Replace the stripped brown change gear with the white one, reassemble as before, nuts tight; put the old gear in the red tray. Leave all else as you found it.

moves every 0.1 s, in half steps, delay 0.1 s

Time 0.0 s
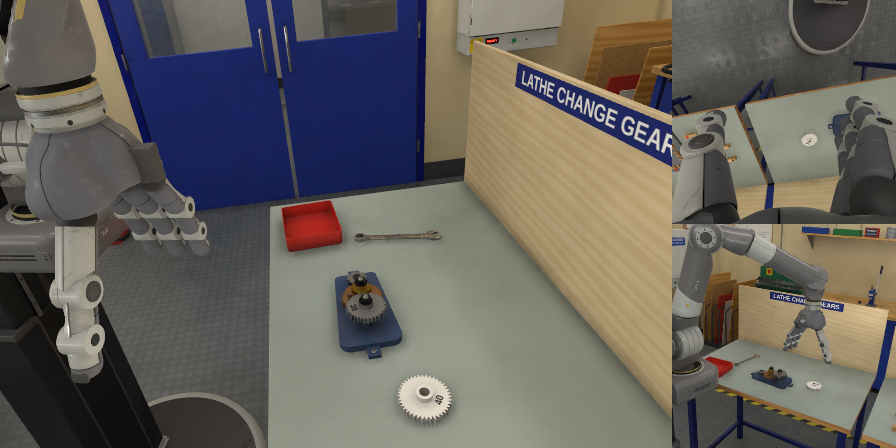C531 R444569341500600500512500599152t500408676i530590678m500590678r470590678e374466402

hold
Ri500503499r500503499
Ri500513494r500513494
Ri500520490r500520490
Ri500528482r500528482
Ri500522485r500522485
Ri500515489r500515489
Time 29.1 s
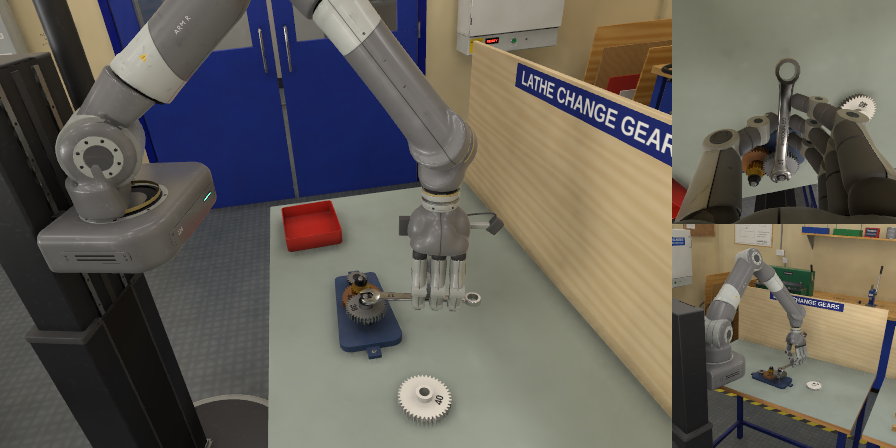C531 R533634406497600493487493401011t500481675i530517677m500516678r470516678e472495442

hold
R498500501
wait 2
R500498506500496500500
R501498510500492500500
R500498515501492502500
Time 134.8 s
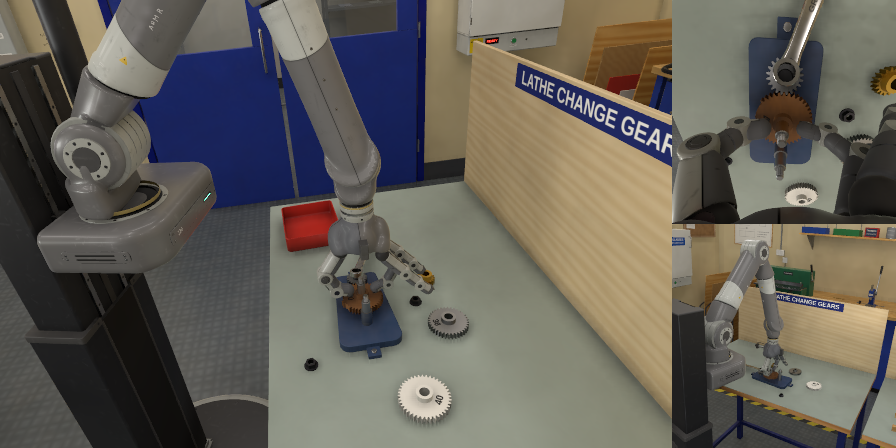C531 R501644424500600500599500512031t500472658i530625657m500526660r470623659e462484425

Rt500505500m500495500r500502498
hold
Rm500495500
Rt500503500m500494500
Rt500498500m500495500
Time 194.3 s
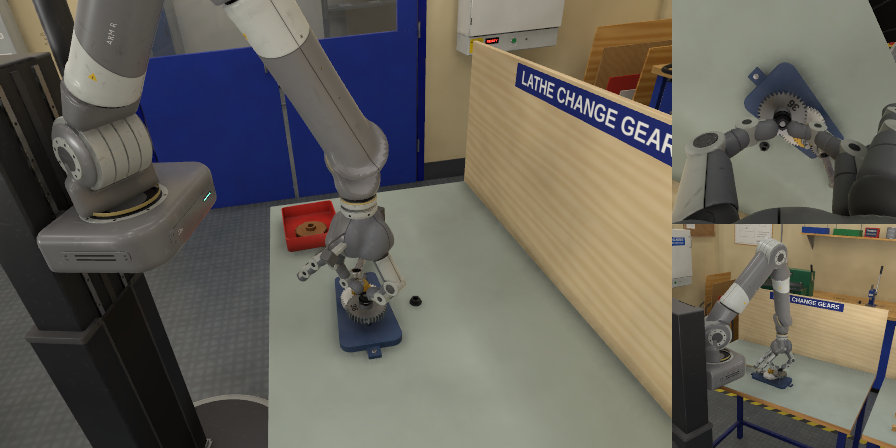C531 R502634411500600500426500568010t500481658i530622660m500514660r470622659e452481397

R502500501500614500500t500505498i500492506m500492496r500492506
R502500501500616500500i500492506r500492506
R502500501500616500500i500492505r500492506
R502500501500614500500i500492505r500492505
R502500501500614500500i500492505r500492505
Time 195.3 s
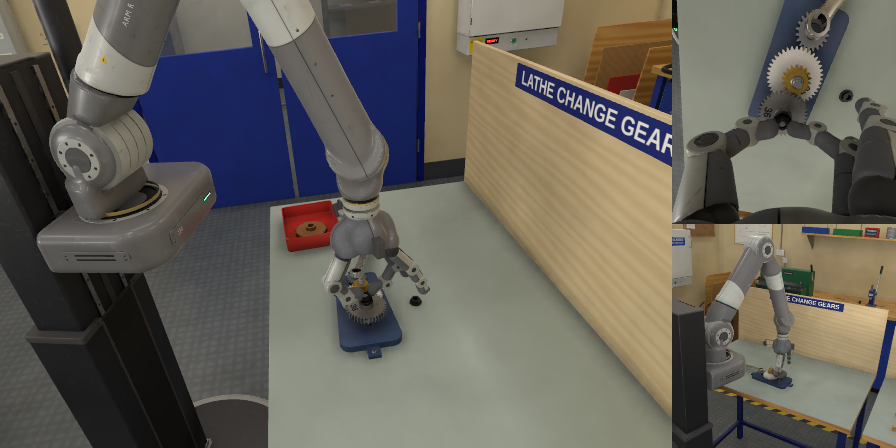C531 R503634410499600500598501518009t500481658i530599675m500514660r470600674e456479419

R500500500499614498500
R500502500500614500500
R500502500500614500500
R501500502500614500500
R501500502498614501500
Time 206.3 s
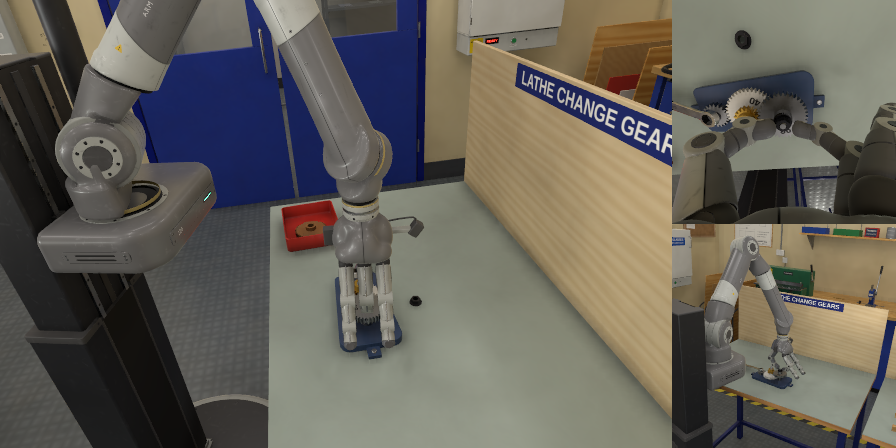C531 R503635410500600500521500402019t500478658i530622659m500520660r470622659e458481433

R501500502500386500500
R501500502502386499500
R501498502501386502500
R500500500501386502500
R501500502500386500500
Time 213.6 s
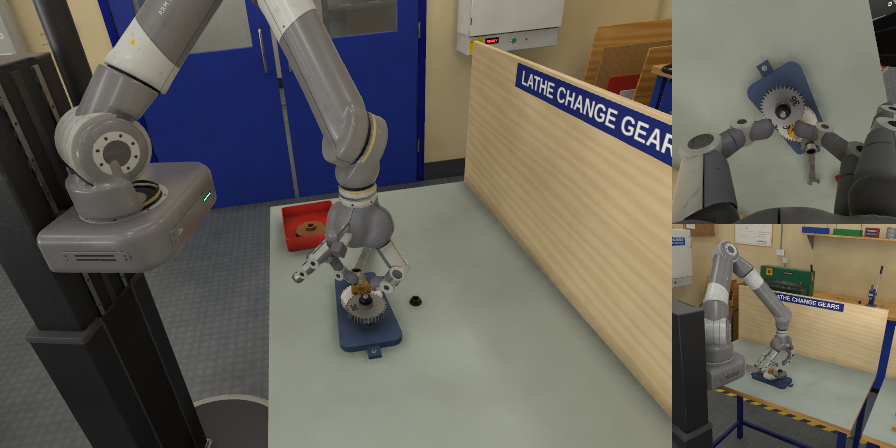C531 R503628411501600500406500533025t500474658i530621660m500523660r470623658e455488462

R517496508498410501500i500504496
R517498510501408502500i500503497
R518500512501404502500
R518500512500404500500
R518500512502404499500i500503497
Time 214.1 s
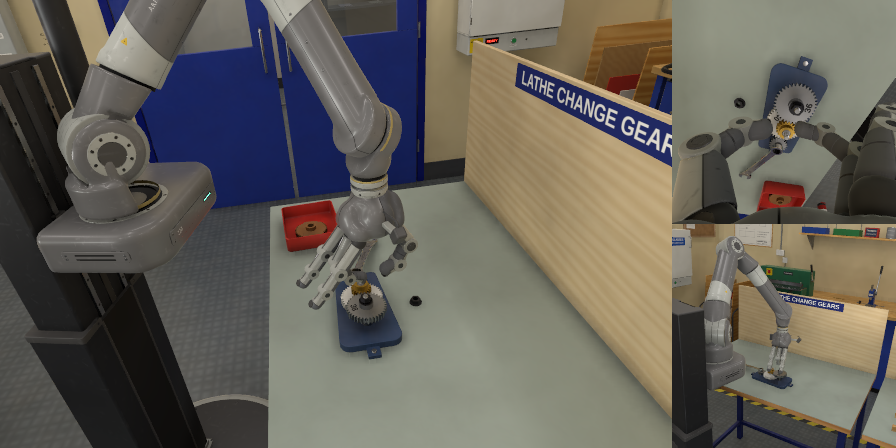C531 R508627414499600499415499447026t500474657i530620661m500523660r470623658e455483452

R515500510502402499500
R517498510502402499500i500503497
R517500510500404500500i500503497
R518500512500404500500i500503497
R518500512500404500500i500507494
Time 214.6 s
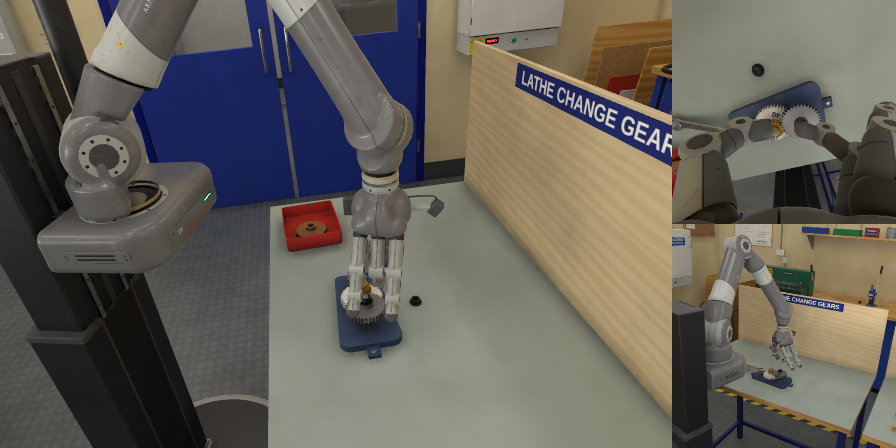C531 R512627417500600500495500400026t500474657i530618663m500523660r470623658e456481441

R515500510500404500500
R515500510502404499500i500507494
R517498510502404499500
R517498510500404500500
R518500512500404500500
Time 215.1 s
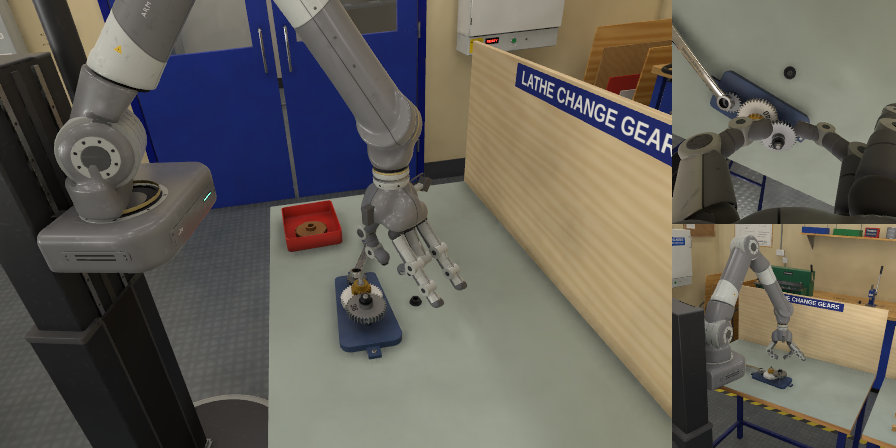C531 R517627420500600500578500438026t500474657i530625657m500523660r470623658e457480433

R518500512500402500500
R517500510500404500500
R517500510500404500500
R517500510501404502500
R517500510501404502500
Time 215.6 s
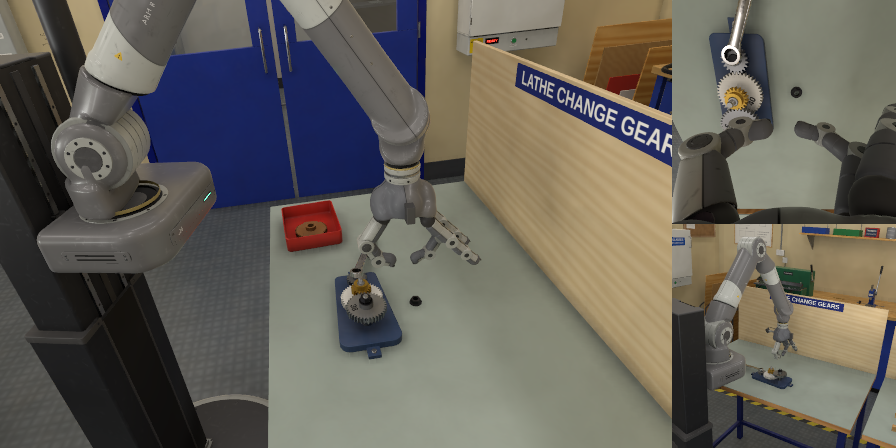C531 R522627423500600500596500528026t500474657i530625657m500523660r470623658e460482425

R517500510500402500500
R515502510502402499500
R516502512502404499500
R515524508500418500500
R512554507500436500500
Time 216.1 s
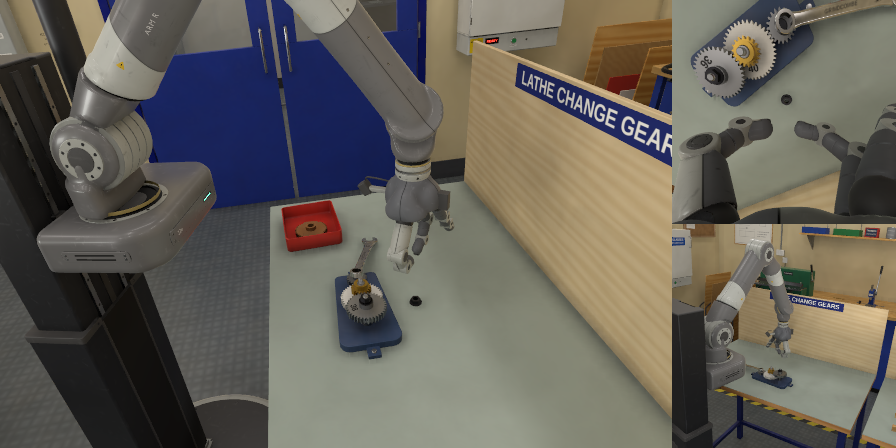C531 R527628426500600500534500594026t500474657i530625657m500523660r470623658e464485417

R508564506500460500500
R502556501
R500532500
R500512500
hold
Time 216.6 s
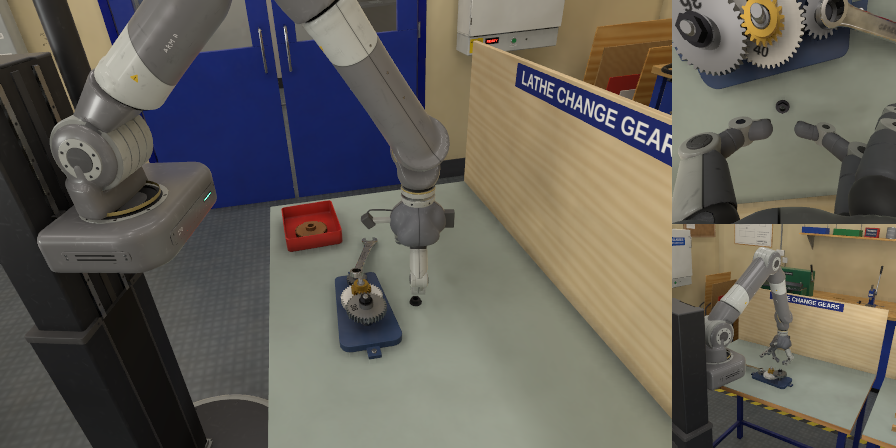C531 R528641427499600500511500599026t500474657i530625657m500523660r470623658e471492415

hold
hold
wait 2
R498516501500494500500
R498532501500490500500
R498540499500490500500
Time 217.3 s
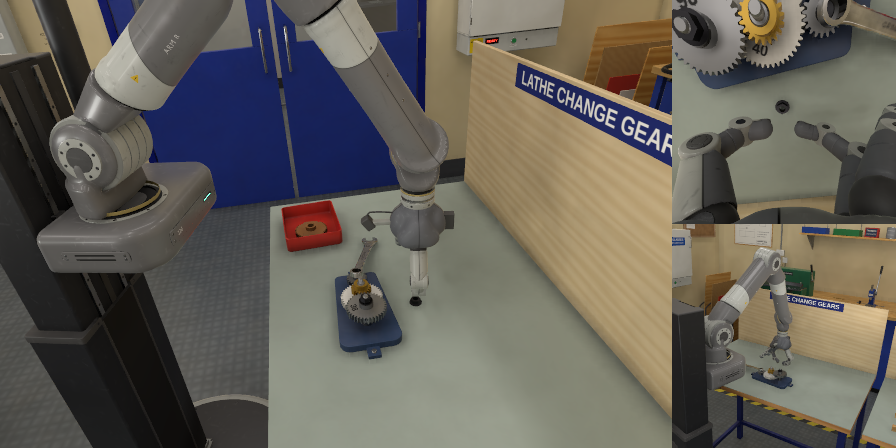C531 R528643427500600500508500600026t500474657i530625657m500523660r470623658e473495415

R499540498
R500534500500498500500
R500526500
R498514501
hold
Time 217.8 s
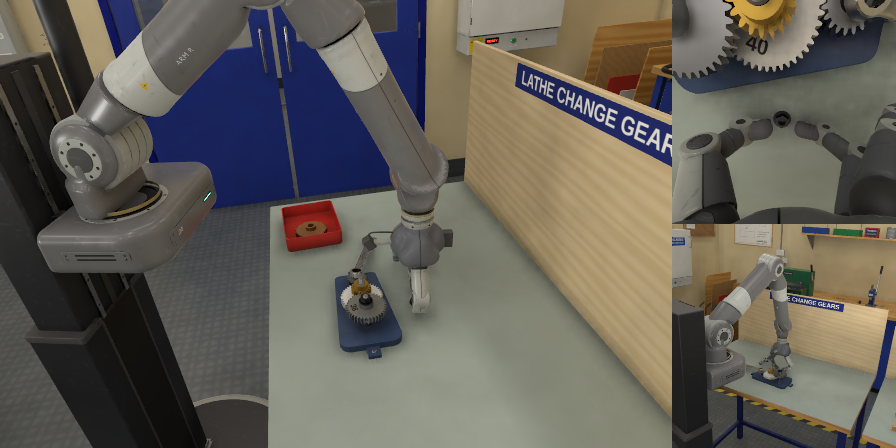C531 R528653427499600500504500600026t500474657i530625657m500523660r470623658e477500415

hold
hold
Rt500504500m500496500
Rt500505500m500495500
hold
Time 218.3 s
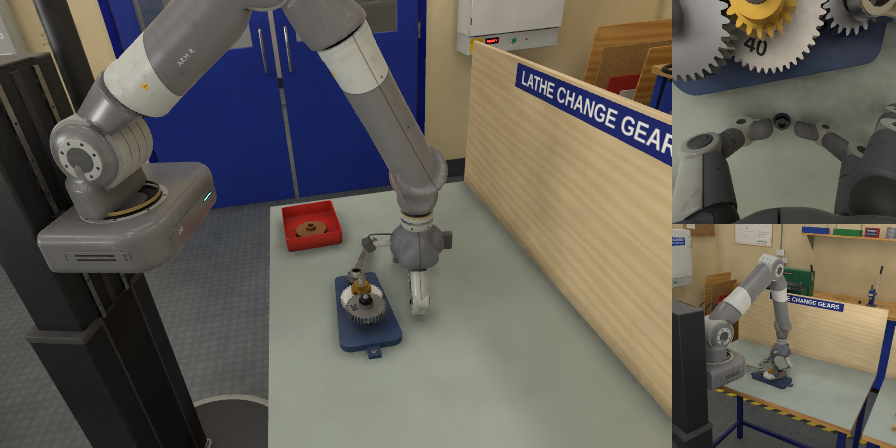C531 R528653427500600500504500600021t500476657i530625657m500521660r470623658e477500415

Rt500504500m500495500
Rm500495500
Rt500503500m500495500
Rt500503500m500495500
Rt500504500m500495500
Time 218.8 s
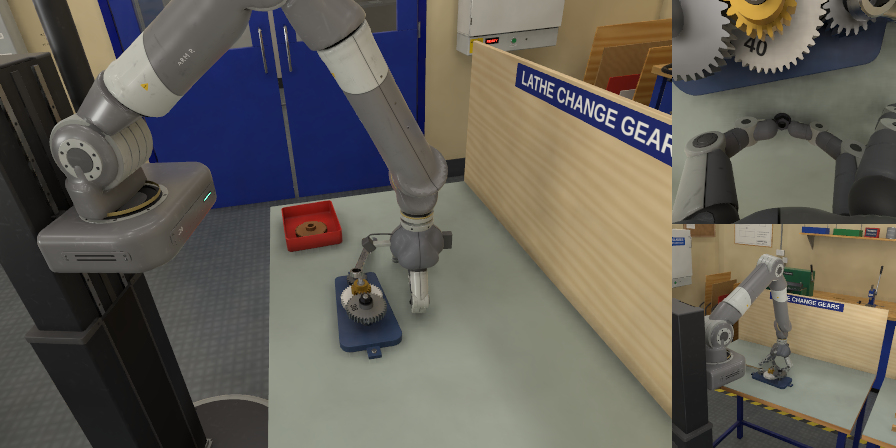C531 R528653427500600500504500600010t500480658i530625657m500514660r470623658e477500415

Rt500504500m500495500
Rt500501499i500499500m500498498r500501499
Rt500502497i500496503m500495496r500497502
Rt500503497i500492507m500494496r500492506
Rt500504498i500492506m500493497r500491508
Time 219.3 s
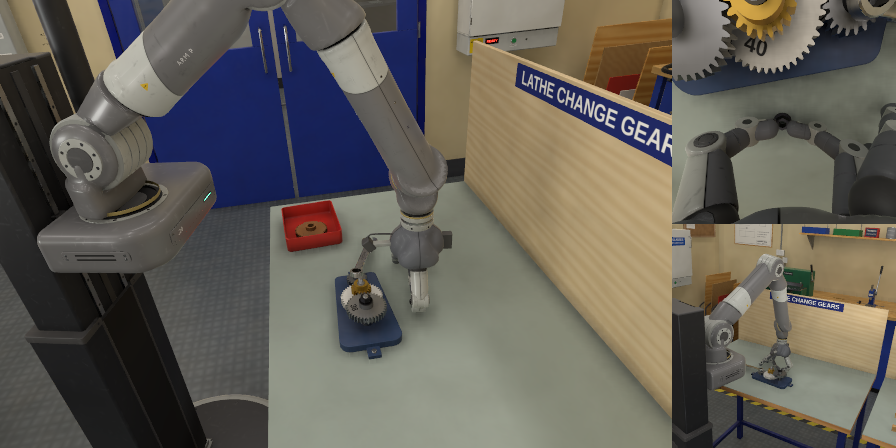C531 R528653427500600500504500600010t500480658i530621660m500513660r470617663e477500415

Ri500492506r500493505
Ri500492506r500496503
Ri500492505r500495503
Ri500492505r500494504
R499496498i500492505r500496502
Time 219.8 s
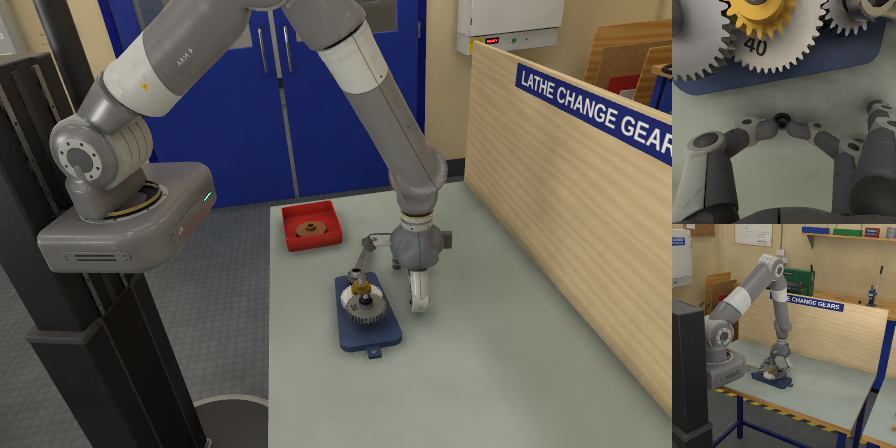C531 R528652427500600500504500600009t500481658i530609669m500513660r470610669e477500415

R499478498i500492505r500495503
R500458500i500492505r500495503
R500444500i500493504r500494503
R500436500500498500500
R496434499500494500500e461460502
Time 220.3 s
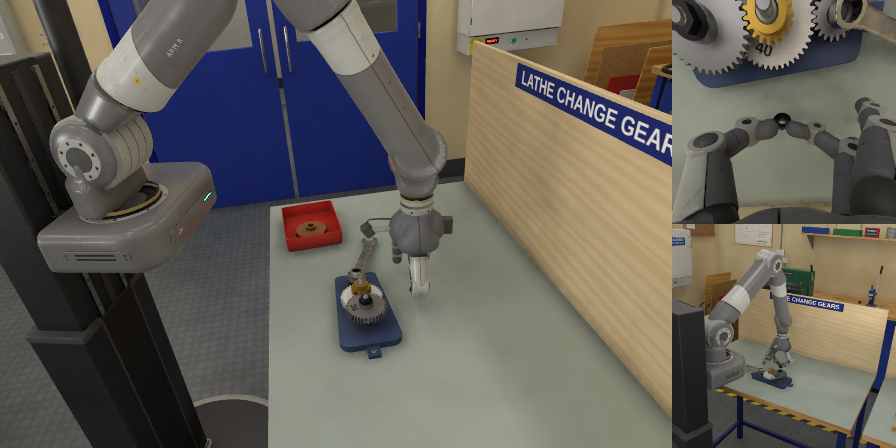C531 R528641427500600500503500600009t500480658i530599675m500513660r470601673e470492414

R485438498500486500500i500498501r500496502
R464452497500460500500r500495502
R442468493500434500500
R427484491501420502500
R423496490499414502500i500499500r500498501
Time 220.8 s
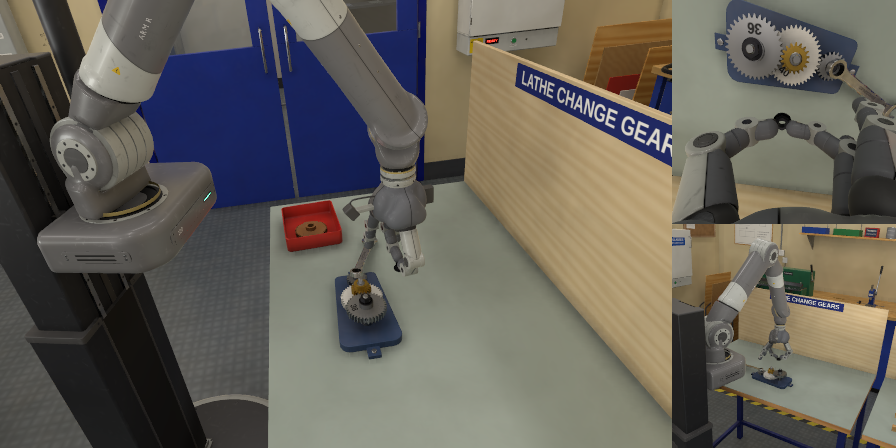C531 R516629426500600500458500591009t500480658i530597676m500513660r470596676e457481410

R427500491500418500500
R436502493500428500500
R455506494501448502500i500498500
R475510499501470502500
R490508501501488502500
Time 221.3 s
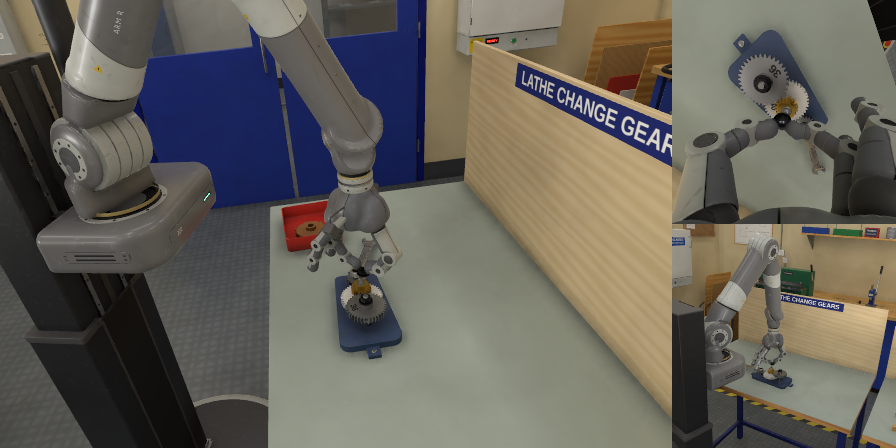C531 R501630424500600500414500552009t500480658i530595676m500513660r470595676e451478405

R496504499
hold
hold
hold
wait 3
R498500501
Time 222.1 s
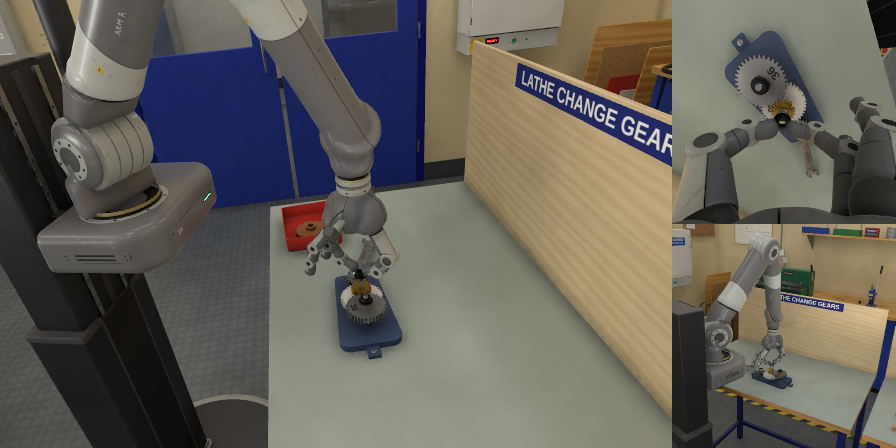C531 R500631424500600500414500551009t500480658i530594676m500513660r470595676e451478404

hold
R498500501
R500504500
R500508500
R500510500
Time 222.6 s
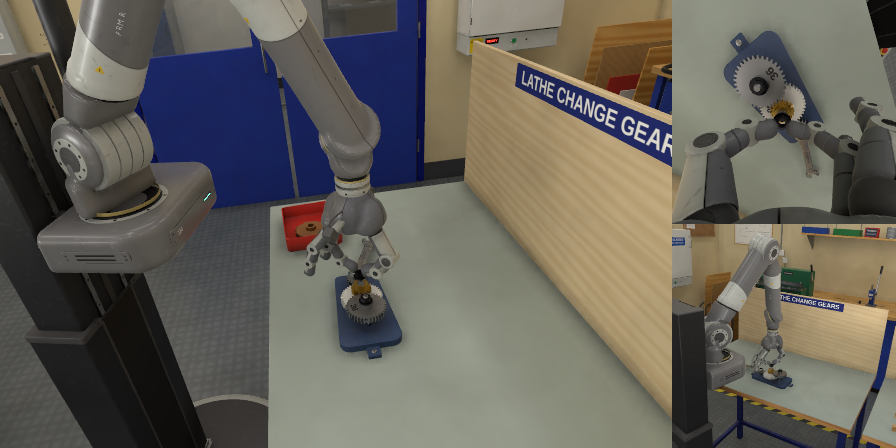C531 R500632424500600500414500551009t500480658i530594676m500513660r470595676e452479405

R500510500
R500512500
R500512500
R500508500499498498500
R500500500500500500500
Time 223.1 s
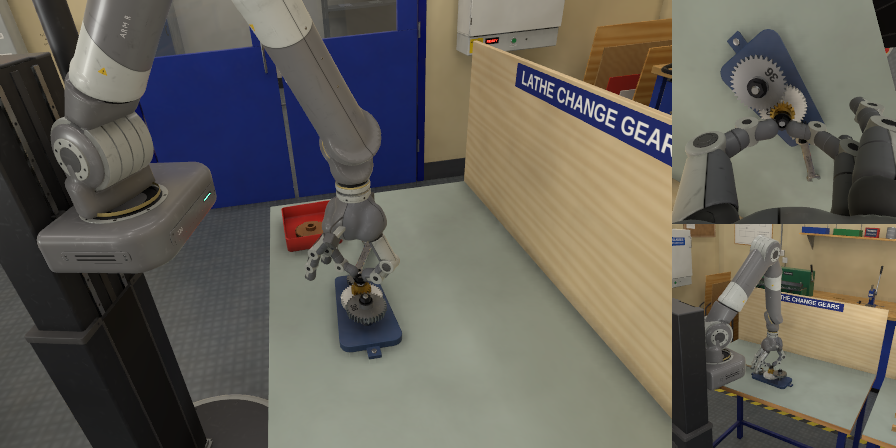C531 R500634424500600500414500551009t500481658i530594676m500513660r470594676e454480405

hold
R500500500500500500500
hold
hold
hold
R502500499500550500500t500505497m500493496
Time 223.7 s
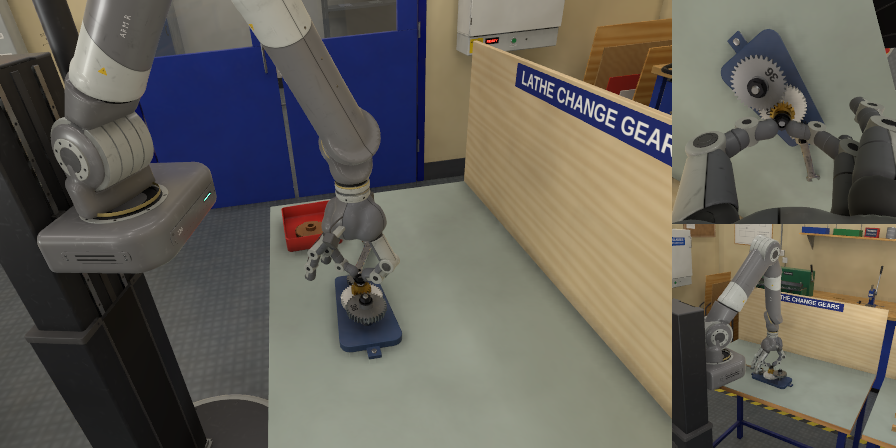C531 R500634424500600500414500551009t500480658i530594676m500513660r470594676e453480405

R502502501500600500500t500506497m500492496
R502502501500614500500
R502502499500614500500
R502502499500614500500
R502502499500616500500
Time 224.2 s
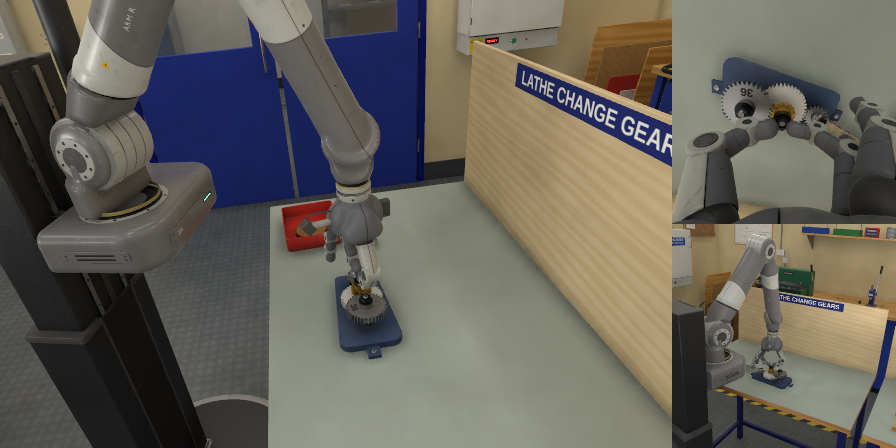C531 R501634424500600500490500599009t500481658i530594676m500513660r470594676e454478414

R502502499500616500500
R502502499500616500500
R502502499500616500500
R502502499500614500500
R501502498500614500500
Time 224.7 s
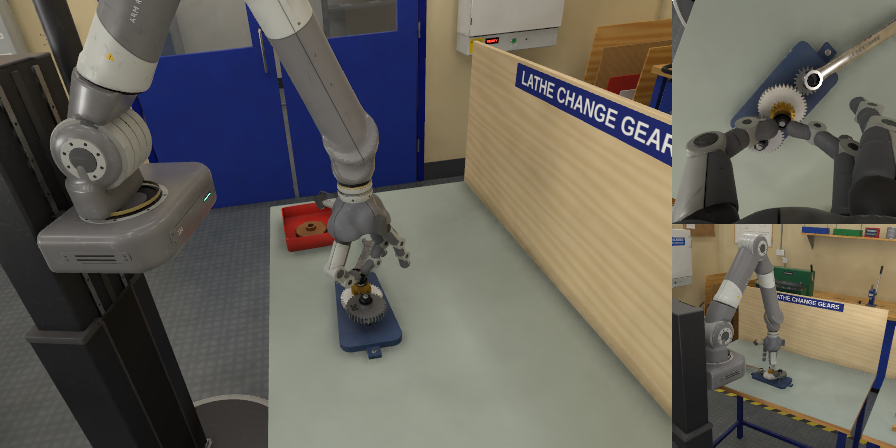C531 R501634424500600500586500551009t500481658i530594676m500513660r470594676e454478425

R499502498500614500500
R499502498500614500500e501504548
R500502500500614500500
R500502500500614500500
R498502501500616500500
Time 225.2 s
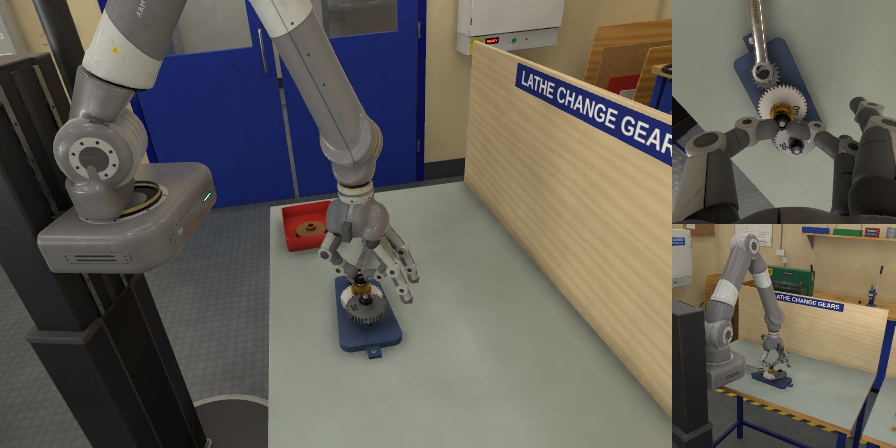C531 R501634423500600500584500445009t500481658i530594676m500513660r470594676e454479436

R498502501500616500500
R498502501498614501500
R498502501498614501500
R499502502500614500500
R499502502500614500500
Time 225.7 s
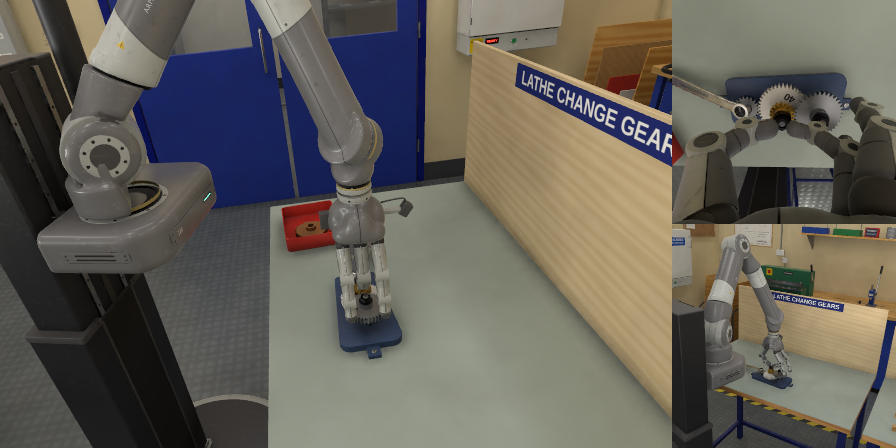C531 R501634423500600500487500401009t500481658i530594676m500513660r470594676e454482449

R499502502500616500500
R499502502500614500500
R501502502500614500500
R501502502500614500500
R501502502500614500500
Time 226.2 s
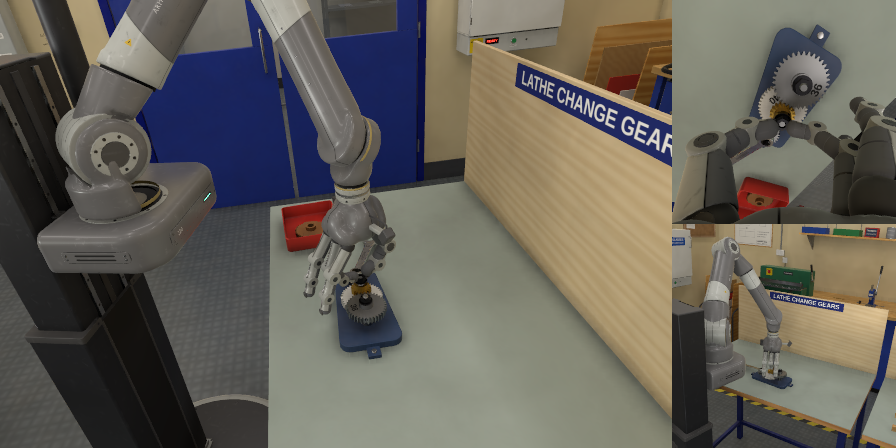C531 R500634423500600500405500469009t500481658i530594676m500513660r470594676e453488465

R501502502501614502500
R501502502501608502500t500504498m500493497
R501502502498566501500t500501499m500498499
Rt500499500m500501500
R500502500500502500500t500498500m500502500
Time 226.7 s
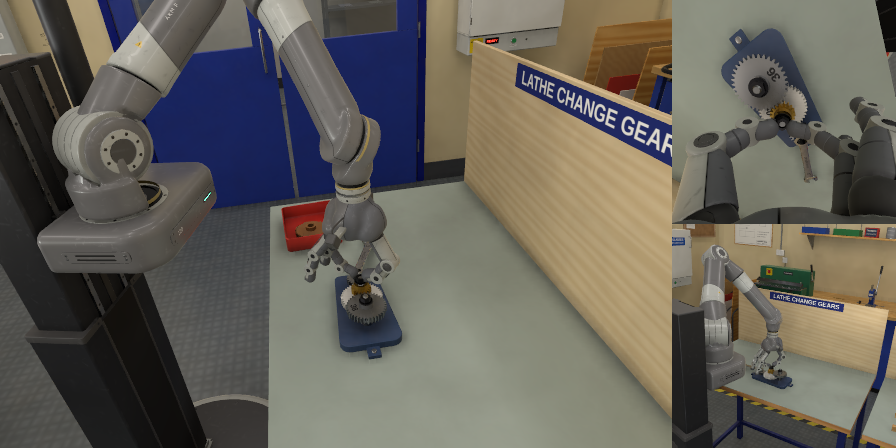C531 R500634424500600499414500551009t500481658i530594676m500513660r470594676e453496477

Rt500496500m500504500
Rt500495500m500505500
Rt500497500i500507497m500505500r500507497
Rt500499500i500515492r500517491
Rt500501500i500522488r500523486
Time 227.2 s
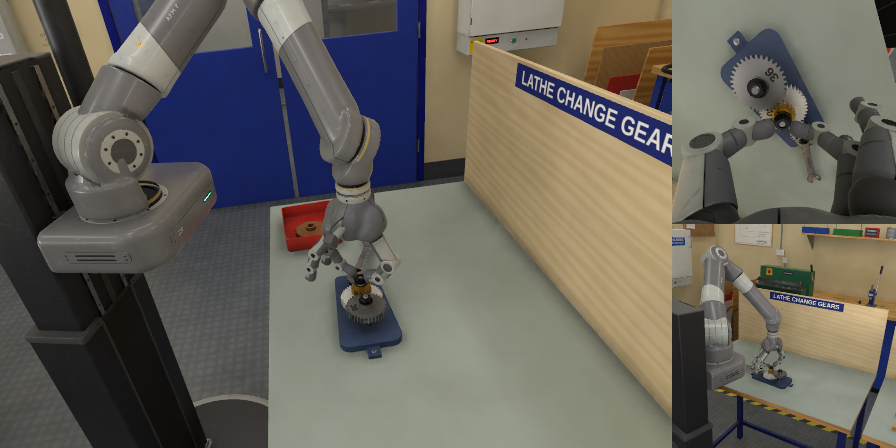C531 R500634424500600500414500551019t500477658i530597675m500519660r470598675e453496477

Ri500519488r500520486
R500500500500492500500i500515489r500513490
R500500500500450500500i500509492r500509493
R499500498500406500500
R499498496500388500500i500504497r500503497
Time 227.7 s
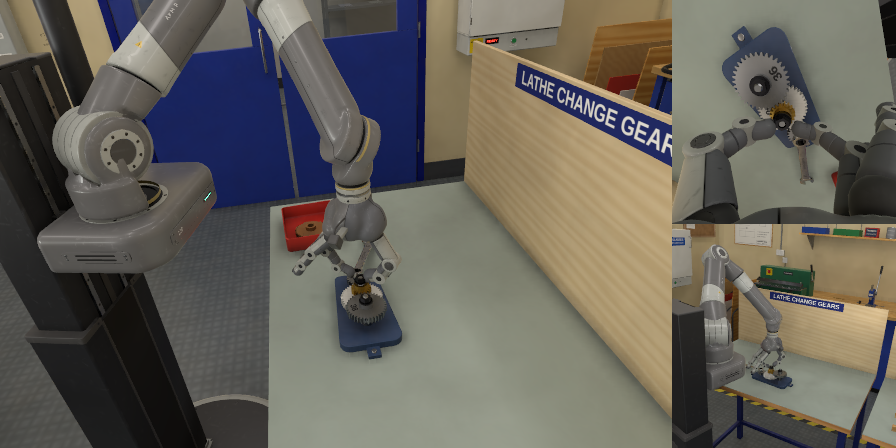C531 R500635424500600500403500526019t500477658i530622659m500520660r470623659e453492471

R501498496500386500500
R501500498500386500500
R502500499501384502500r500505496
R501500498501384502500r500505496
R501500498500386500500
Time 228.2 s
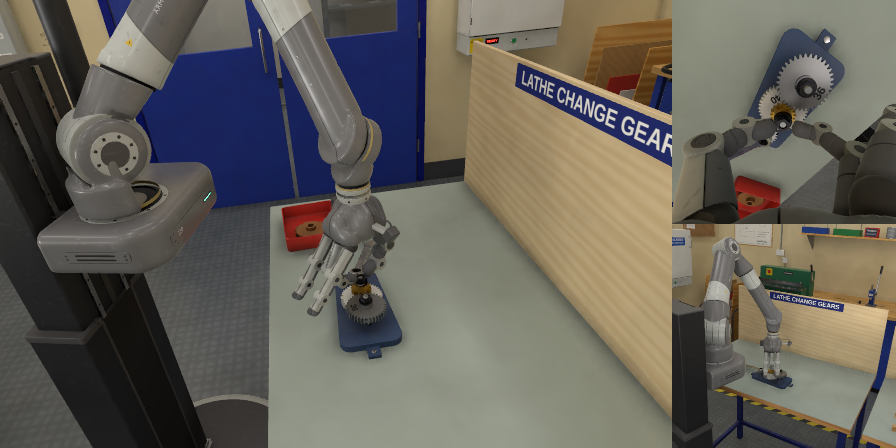C531 R501634423500600500435500424019t500478658i530625657m500520660r470621660e454484454

R500498500500386500500
R500498500500386500500
R502500499500386500500
R502500499501386502500
R502500501501386502500
